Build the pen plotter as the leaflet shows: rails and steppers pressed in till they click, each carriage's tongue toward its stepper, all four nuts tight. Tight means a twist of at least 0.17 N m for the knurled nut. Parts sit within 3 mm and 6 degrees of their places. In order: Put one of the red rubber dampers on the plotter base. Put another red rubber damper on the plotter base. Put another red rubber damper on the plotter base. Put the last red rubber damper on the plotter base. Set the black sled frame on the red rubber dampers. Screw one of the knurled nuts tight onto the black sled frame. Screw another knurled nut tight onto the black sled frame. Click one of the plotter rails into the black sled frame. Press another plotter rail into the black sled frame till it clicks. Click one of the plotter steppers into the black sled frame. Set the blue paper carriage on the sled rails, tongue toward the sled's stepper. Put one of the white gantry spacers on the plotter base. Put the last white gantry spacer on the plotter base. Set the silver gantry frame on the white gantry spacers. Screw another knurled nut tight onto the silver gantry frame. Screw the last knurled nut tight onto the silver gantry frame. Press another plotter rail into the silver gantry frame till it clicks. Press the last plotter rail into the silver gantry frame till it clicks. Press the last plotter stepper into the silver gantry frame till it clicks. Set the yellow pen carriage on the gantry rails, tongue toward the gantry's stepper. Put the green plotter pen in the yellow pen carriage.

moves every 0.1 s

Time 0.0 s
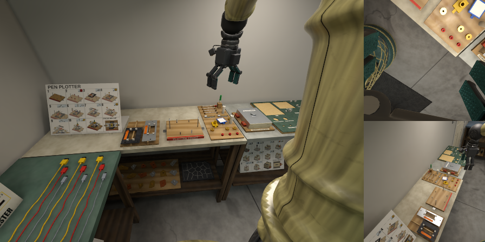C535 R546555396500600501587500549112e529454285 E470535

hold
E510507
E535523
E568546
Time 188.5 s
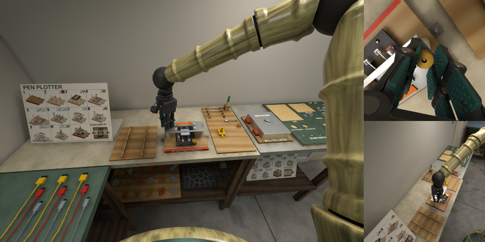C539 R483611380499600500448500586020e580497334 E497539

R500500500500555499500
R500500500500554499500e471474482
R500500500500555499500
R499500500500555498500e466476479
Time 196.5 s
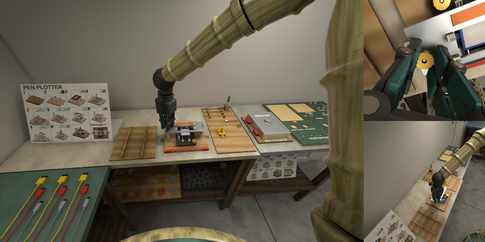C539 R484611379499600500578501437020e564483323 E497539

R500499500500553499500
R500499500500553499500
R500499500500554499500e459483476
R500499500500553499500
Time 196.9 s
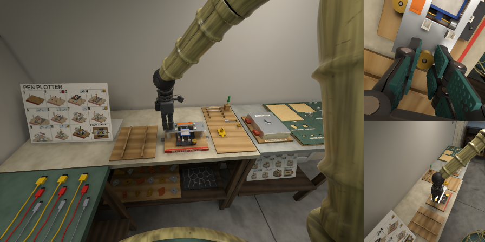C539 R484611380499600500509500400020e548475314 E497539

R500499500500553499500e458488477
R500499500500553499500
R500499500500551499500e457494477
R500499500500535499500
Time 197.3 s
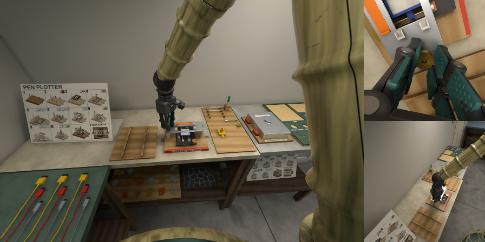C539 R484611380499600500438499421020e531472305 E497539

R500499500501514499500
hold
hold
R500499500500500499514
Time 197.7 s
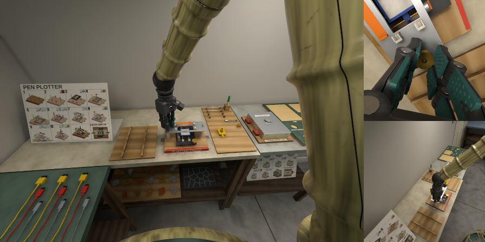C539 R484611380500600501434500425021e527471303 E497539

R500499500500500499510
hold
hold
R500500499500491500500e510500505
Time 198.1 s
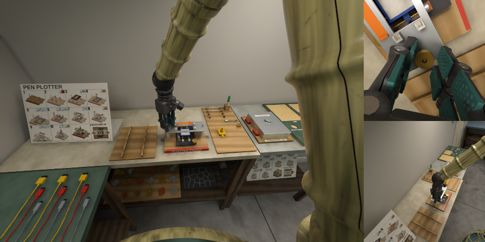C539 R484611380500600501435501424030e526471303 E497539

R500500499500470500500
R500501500500453500500e538505521
R500500501500447500500
R500500501500446500500e543511524
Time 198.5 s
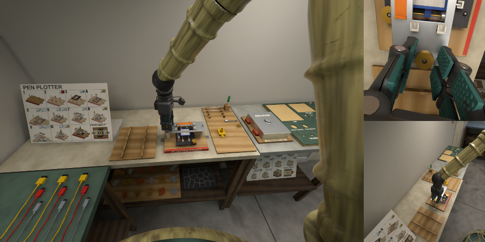C539 R484611380500600501498501400030e540473310 E497539

R499500500500445500500
R500500499499446500500e541517524
R500500500499446500500
R500500500500447500500e538521523
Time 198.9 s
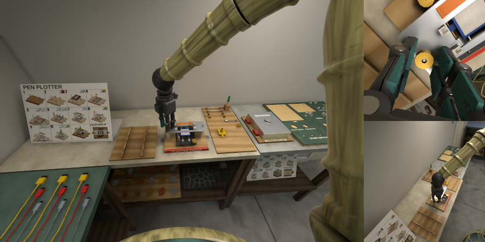C539 R484611380500600500572500430030e557480320 E497539

R500500500500446500500
R500500500500446500500
R500500500499446500500e532525521
R499500499499446500500
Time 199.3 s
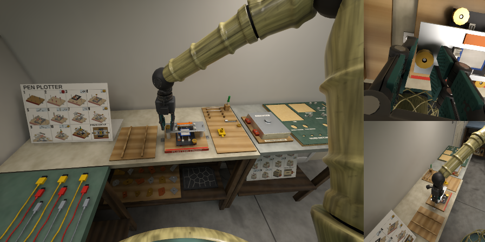C539 R484611380500600500600500505030e572490329 E497539

R500501500500446500500e528528519
R500501500500445500500
R500500500500445500500e522527516
R499500500500446500500
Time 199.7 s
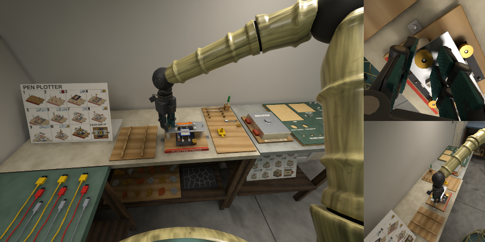C539 R484611379500600501572499569030e583501336 E497539

R499500500500446500500e518526514
R499500499499445500500
R500500500499445500500e515525512
R500500500500446500500e513524511
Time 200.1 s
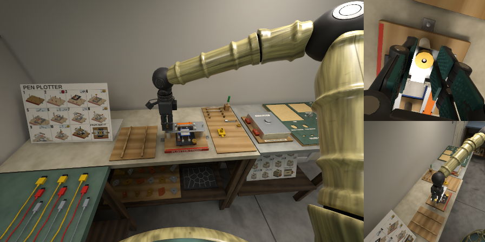C539 R483611379500600500488500599030e590512342 E497539

R500500500500447500500
R499500499500450500500e509520508
R499500500500460500500
R500501500500474500500
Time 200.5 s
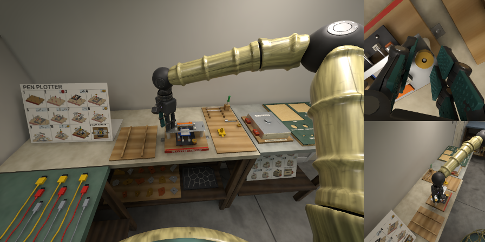C539 R483611379500600500429500571030e594521345 E497539

R500500500500488500500
hold
hold
hold
R499500499500500500470
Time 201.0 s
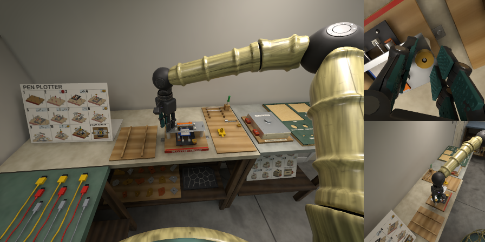C539 R484611379500600500425500566030e594521345 E497539

hold
hold
R500500500
R500500500500508500500e501500500
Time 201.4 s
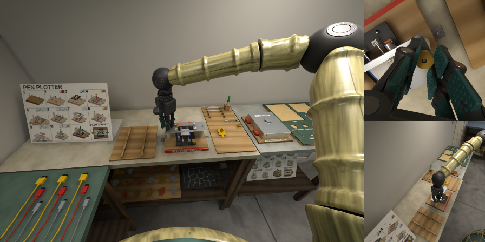C539 R483611379500600500426500567020e594521346 E497539

R500500500500529500500
R500500500500547500500e493483493
R500500500500553500500
R500500500500555500500e489478490
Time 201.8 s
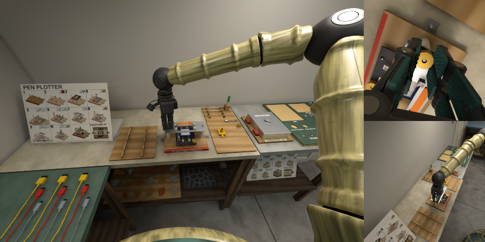C539 R483611379500600500484500599020e592515343 E497539

R500500500500554500500e488478490
R500500500500555499500e486477489
R500500500500555499500
R500500500500555499500e482474487
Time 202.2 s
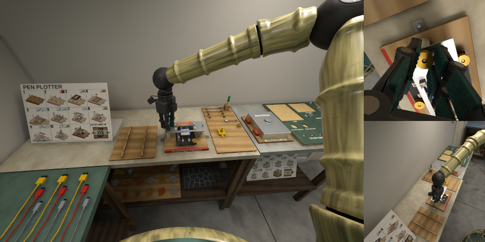C539 R483611380499600500562500579020e586505338 E497539

R500500500500554499500
R500500500500554499500e478474485
R500500499500555499500
R500500499500555499500e473473482
